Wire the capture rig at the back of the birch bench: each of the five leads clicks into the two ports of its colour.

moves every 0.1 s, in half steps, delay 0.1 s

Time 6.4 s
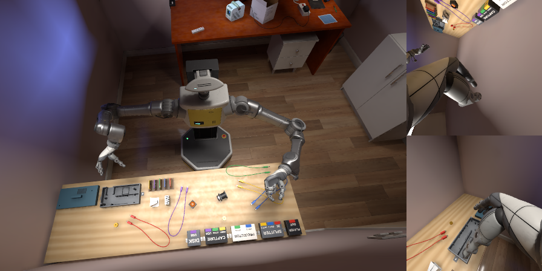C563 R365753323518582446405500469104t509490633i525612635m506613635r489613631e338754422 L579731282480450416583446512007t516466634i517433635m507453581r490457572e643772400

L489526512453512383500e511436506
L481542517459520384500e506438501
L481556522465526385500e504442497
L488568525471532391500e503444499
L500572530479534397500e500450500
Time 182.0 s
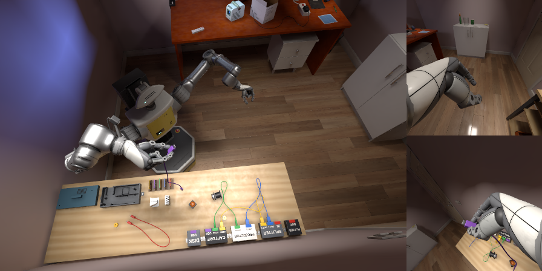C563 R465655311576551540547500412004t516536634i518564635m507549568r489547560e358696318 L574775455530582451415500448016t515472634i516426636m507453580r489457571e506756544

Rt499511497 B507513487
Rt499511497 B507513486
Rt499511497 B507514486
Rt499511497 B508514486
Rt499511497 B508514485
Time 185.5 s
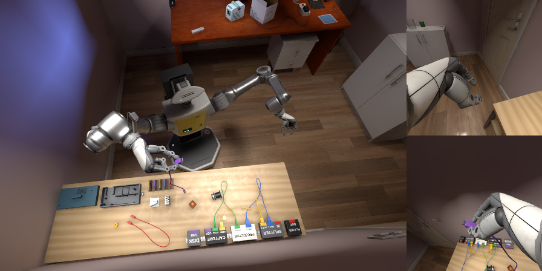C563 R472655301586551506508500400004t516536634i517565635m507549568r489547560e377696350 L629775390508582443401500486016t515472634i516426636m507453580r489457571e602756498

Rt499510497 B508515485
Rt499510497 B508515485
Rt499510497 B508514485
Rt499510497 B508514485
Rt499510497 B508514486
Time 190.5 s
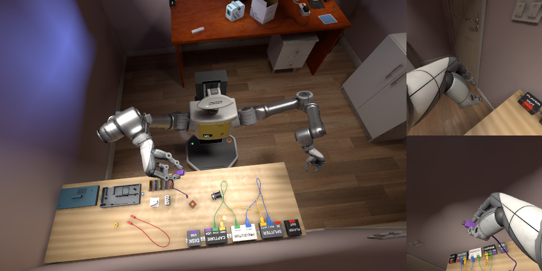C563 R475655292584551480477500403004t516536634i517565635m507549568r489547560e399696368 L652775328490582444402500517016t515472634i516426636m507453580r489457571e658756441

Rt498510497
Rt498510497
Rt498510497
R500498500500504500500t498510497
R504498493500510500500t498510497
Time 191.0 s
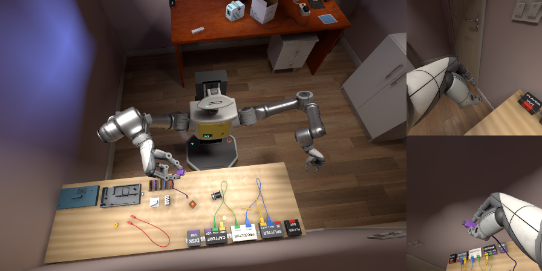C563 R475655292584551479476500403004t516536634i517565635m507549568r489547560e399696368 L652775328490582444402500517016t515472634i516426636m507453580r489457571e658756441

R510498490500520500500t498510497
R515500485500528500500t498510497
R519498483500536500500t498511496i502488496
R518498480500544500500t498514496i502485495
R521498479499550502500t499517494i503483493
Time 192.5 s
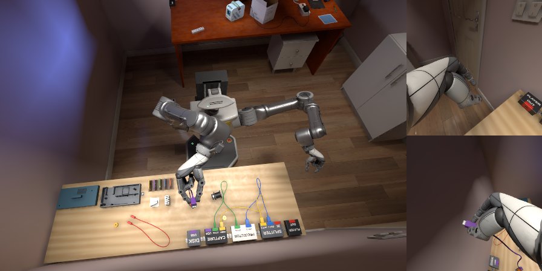C563 R488662271512551415401500486004t516537634i517563634m507549568r489547560e452677370 L652775328490582444402499517016t515472634i516426636m507453580r489457571e658756441

R494610556t500523491i504479491
R494612570t500524491i504478491
R495614571503502499500t500524491i503477490e446500511
R494614570t500523491e455506503
R492616569t500524491e463506505
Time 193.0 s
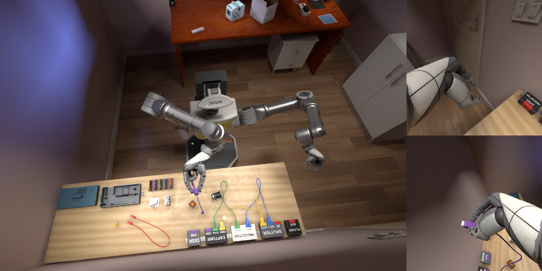C563 R488692286508550414400500491003t516537634i522563635m507549568r489547560e439676376 L652775329490582444402500517016t515472634i516426636m507453580r489457571e658756441

R487616568t501524491i499478490e472504505
R484614567509502500500t501524491e479504500
R483616559516502500500t501524491e487506491
R484618550523502499500t501523491e491510479
R481620542527502501500t502523491e497512469
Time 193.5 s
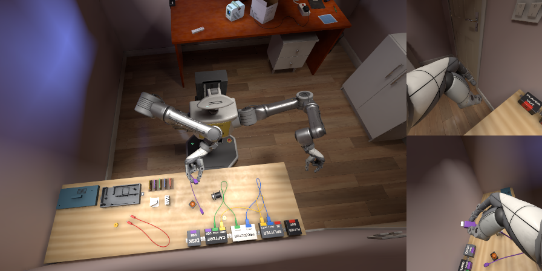C563 R485720301508553416400500491003t516537634i524563635m507549568r489547560e431677377 L652775328490582444402500517016t515472634i516426636m507453580r489457571e658756441

R481622535529502502500t502524491e501516462
R478622527527500501500t503523491e503520454
R475622516527500501500t503523491i497477490e502524446
R473622499528502499500e503532436
R474622481528502499500e506540426
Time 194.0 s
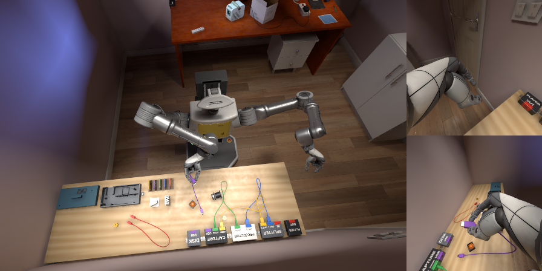C563 R479757310506573431400501493003t516537634i525563635m507549568r489547560e431681367 L652775328490582444402500517016t515472634i516426636m507453580r489457571e658756441

R477618460525500500500e508548420
R482612442522500501500t505524491i496477489e511556417
R489602425520500502500e516562417
R494594412518500501500t506524491i495477489e518564421
R496588404516500500500t507524491i492477488
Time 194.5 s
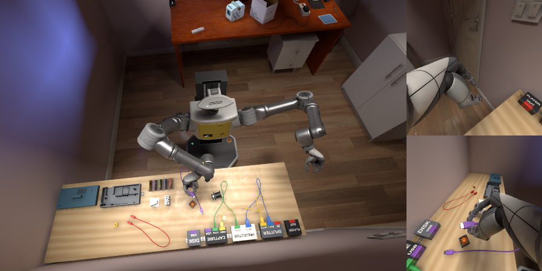C563 R474789296505586448400502494001t516538634i530561635m507549568r489547560e433695346 L652775328490582444402500517016t515472634i516426636m507453580r489457571e658756441

R498586401514500499500t508524491
R498586401512500500500t509525490i503479491
R498586401512500500500t509525490i504480491
R499580410510500499500t509525490i503479491
R499570424505498498500t509524491i501477490
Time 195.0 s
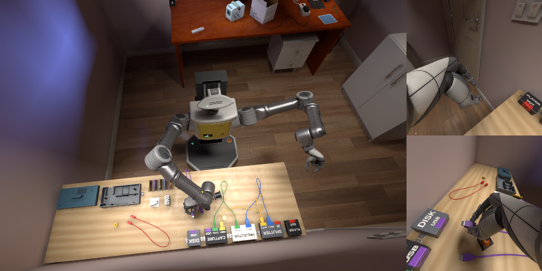C563 R474811272504592460400502495003t516537634i521564635m507549568r489547560e439715327 L652775328490582444402500517016t515472634i516426636m507453580r489457571e658756441

R500556443t509523491i502477490e526552469
R502542460t509523491i498475489
R502526476t509523491i491475487
R501514487t510523491i498475488
R499506493t510520492i503482493
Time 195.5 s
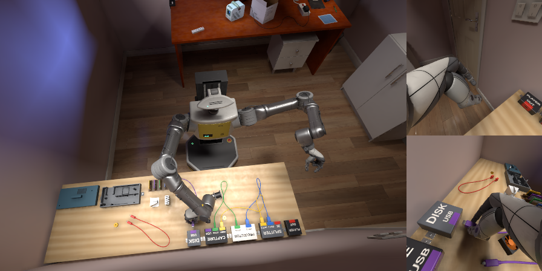C563 R474827258504593463400503495003t516537634i517564635m507549568r489547560e444728319 L652775328490582444402500517016t515472634i516426636m507453580r489457571e658756441

Rt507512496i501489496
Rt506510497i501491497
Rt505509498
Rt505509498
Rt505510497
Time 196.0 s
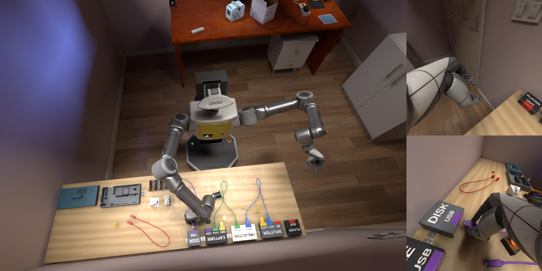C563 R475827257505593463400503494004t516537634i517566635m507549568r489547560e444729319 L652775328490582444402500517016t515472634i516426636m507453580r489457571e658756441

Rt505510497
Rt505510497
Rt505509497
R500496500506498506500t505509498
R505494496515494515500t505509498
R506496489514492517500t505509498
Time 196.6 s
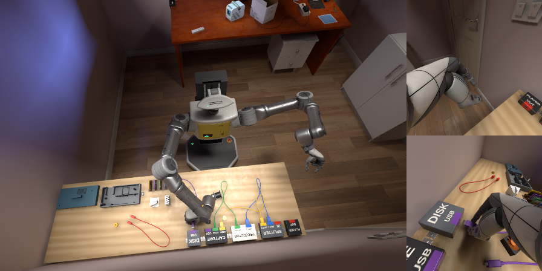C563 R475827257503593464400501494004t516537634i517566635m507549568r489547560e445729318 L652775328490582444402500517016t515472634i516426636m507453580r489457571e658756441

R503498486t505509497
R500500488t505509497
R496502495t505509497
R495502497t505509498
R495504497t505512497i502488496
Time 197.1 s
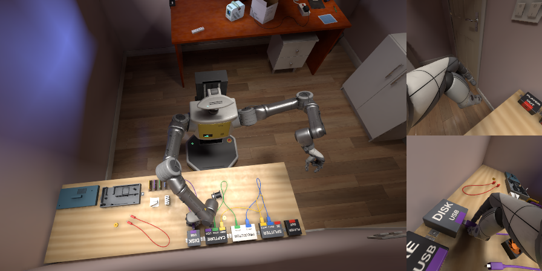C563 R475827255497595470401494490004t516537634i517565635m507549568r489547560e449731317 L652775328490582444402500517016t515472634i516426636m507453580r489457571e658756441

R498502495t505515495i502486495
R499498490t506518494i503484494
Rt506520493i503482493
R499498497t506521493i504479492
Rt506522492i504478491
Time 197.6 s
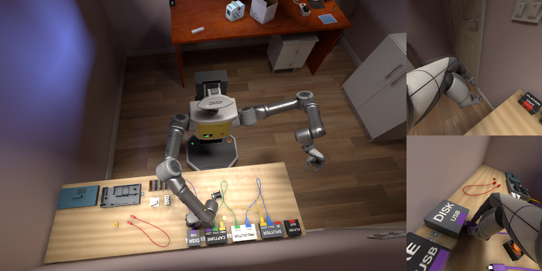C563 R475827254497595470401494490004t516537634i517565635m507549568r489547560e449732317 L652775328490582444402500517016t515472634i516426636m507453580r489457571e658756441

Rt506522492
Rt505521492
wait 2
R499500497t507533484i507467483
R498502495t507538481i508463479
R499502493t507538480i508462478
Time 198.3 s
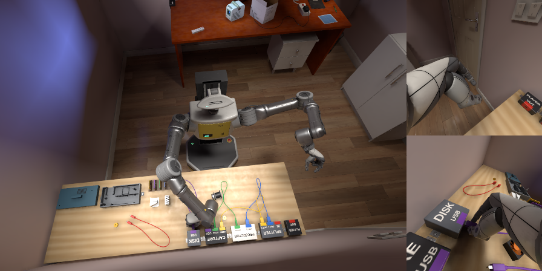C563 R475827254497595470401494490003t517538634i517565635m507549568r489547560e449732317 L652775328490582444402500517016t515472634i516426636m507453580r489457571e658756441

R499502490t507538480
R498502487t507538480
R500502484
R500504484
R500504484
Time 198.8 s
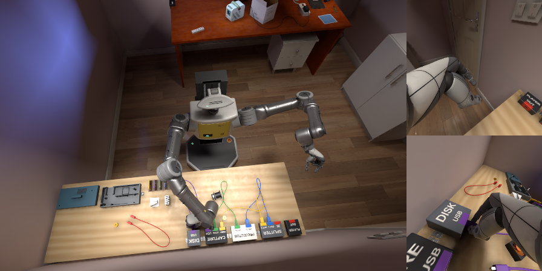C563 R475828252497596471401494490002t517539634i517565635m507549568r489547560e450734316 L652775329490582444402500517016t515472634i516426636m507453580r489457571e658756441

R500504484t505539479i508462479
Rt505539479
Rt505539479
Rt505539480
Rt505539480
Rt505539480
Rt505539479
R499502490t503532485i506468485
R496498498t502524490i504475490
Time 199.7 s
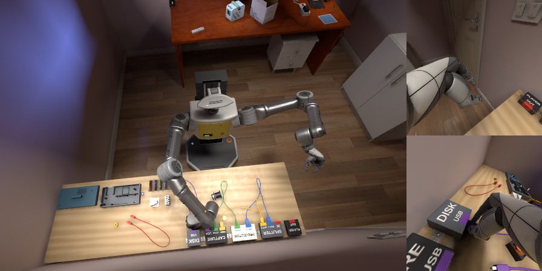C563 R475828252497596471401494491002t517539633i517565635m507549568r489547560e450734316 L652775329490582444402500517016t515472634i516426636m507453580r489457571e658756441

R496496503t501518493i503481493
R498496504t501514495i497485494
R499494502t501511497i492488496
R496496507t500510497i499489496
Rt499509497i502491497
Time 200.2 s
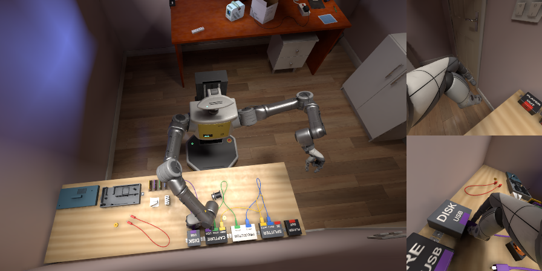C563 R476828252498595470401494490004t516538634i517565635m507549568r489547560e450733316 L652775328490582444402500517016t515472634i516426636m507453580r489457571e658756441

Rt498508498i501492498
Rt497507498i501493498
Rt497507498i500494498m500500501r500500501
Rt497507498
Rt498507498m500499502r500499501
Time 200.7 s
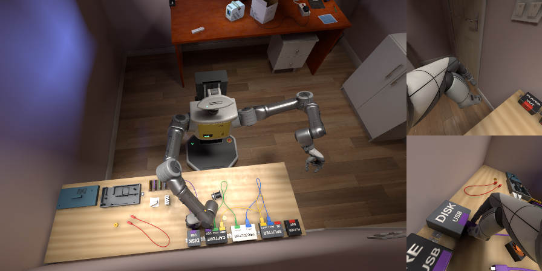C563 R475828253498595470401494490005t516536634i517565635m507549568r489547561e449733317 L652775328490582444402500517016t515472634i516426636m507453580r489457571e658756441

R499498502t498506498r500499501
Rt498506498r500499501
Rt497506498m500500501
Rt497506498r500500501
Rt497506498m500500501
Rt497506498
Rt497507499i501494499
Rt497507499
Rt498506498
Rt498504499i500496499 L493498501500498500500t500498500i500504500
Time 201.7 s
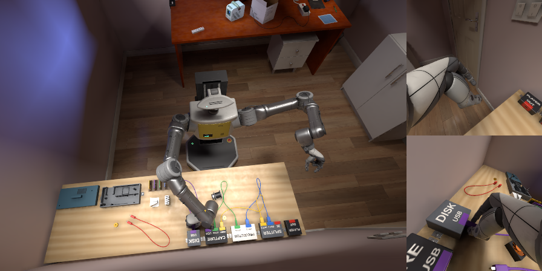C563 R475828253498595470401494490004t516536635i517566636m507548570r489546563e449733317 L652775328490582444402500517016t515472634i516426636m507453580r489457571e658756441

Rt500501499i500499499 L477502496501492503500t501496500i501506500
R498498504t500499500i500500499 L459508491502482505500i501506500
Ri500501500 L441512486504472509500t500496500i500505499
R499494502t500499500 L427514483505464512500i500503500
R498484504t500499500i500501500 L423516483503456515500t501497500
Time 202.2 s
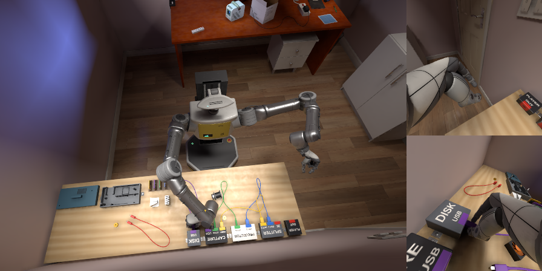C563 R475828253497595470401494490006t516535634i517567635m507548570r489546563e449733317 L645777326493582444400495505008t516468634i517433636m507453580r489457571e659748433

R495468504t500496500i500503500 L421516482502452517500i500503499
R492446510t499496500m500500501r500499501 L423516483502450517500t500501500i500501500e465414376
R485428515498498499500m500500502r500498505 L423516483501450519500t500501500e455422382
R472414519496496498500m500500502r500499506 L423516483498450517500t500494499i501505499m500500499r500500499
R459406525496496500500m500497505r500499506 L423516483498452517500t500499500i500499500
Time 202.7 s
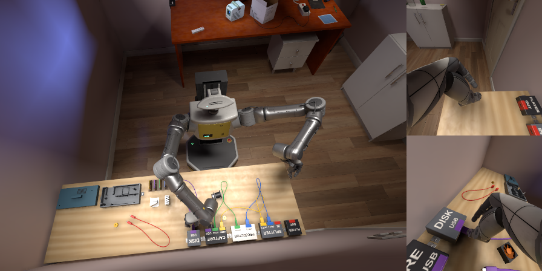C563 R475819254498595470401495490012t515531634i517570636m507548571r489545563e446725320 L627782322505583444407482466005t516466634i517435635m507453580r489457571e652726403

R443404533494494499500i499500500m500498505 L427514483496458516500t500499500m500500501r500500501
R429412541492492498500m500499504r500500502 L437514486495466513500m500500501r500500501
R414428549493492496500m500500502r500500501 L449510488495476509500
R405444553493494496500m500500502r500500501e386474565 L462506490496484507500
R398458556492494498500e379492570 L473504494
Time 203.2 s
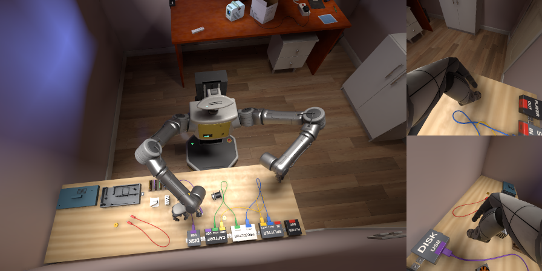C563 R458794263502593463401496484011t515531634i516571636m507545577r489544571e424709335 L608786317516582445431469434004t516464634i517435635m507453580r489457571e640718381

R395466559490492497500m499501502e379500579 L485502499499496502500
R394472560490492497500e373520585
R394476560490492497500e371540593 L499498502
R394478560490492497500m500501501
R395478559493492496500
